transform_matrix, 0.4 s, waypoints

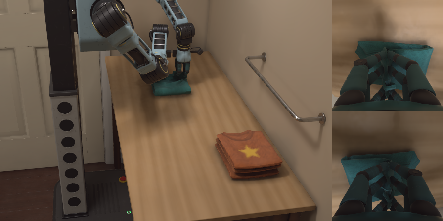R 312 140 842, 0 14 -99, 4 99 14, 0, tips 18 -6 131, 19 10 132, -19 10 131, -19 -8 131. L 424 136 843, 1 14 -99, -3 -99 -14, 0, tips 18 6 131, 19 -10 132, -19 -12 131, -19 6 130. Base. Camera -23 -1632 1732, 18 84 -52, 98 -19 3
right matrix: -0.999 0.037 0.001 0.312 0.036 0.990 0.139 0.140 0.004 0.139 -0.990 0.842; gripper: 0.000; thumb: 0.018 -0.006 0.131; index: 0.019 0.010 0.132; middle: -0.019 0.010 0.131; ring: -0.019 -0.008 0.131
left matrix: 0.999 -0.035 0.008 0.424 -0.036 -0.990 0.140 0.136 0.003 -0.140 -0.990 0.843; gripper: 0.000; thumb: 0.018 0.006 0.131; index: 0.019 -0.010 0.132; middle: -0.019 -0.012 0.131; ring: -0.019 0.006 0.130
base: 0.000 0.000 0.000

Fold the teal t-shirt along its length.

right matrix: -0.999 0.036 0.004 0.312 0.036 0.987 0.158 0.151 0.002 0.158 -0.987 0.827; thumb: 0.018 0.020 0.115; index: 0.019 -0.027 0.105; middle: -0.019 -0.026 0.106; ring: -0.019 0.027 0.106
left matrix: 0.999 -0.035 0.006 0.425 -0.036 -0.987 0.155 0.148 0.000 -0.155 -0.988 0.826; thumb: 0.019 -0.019 0.115; index: 0.019 0.028 0.105; middle: -0.019 0.022 0.108; ring: -0.019 -0.028 0.106
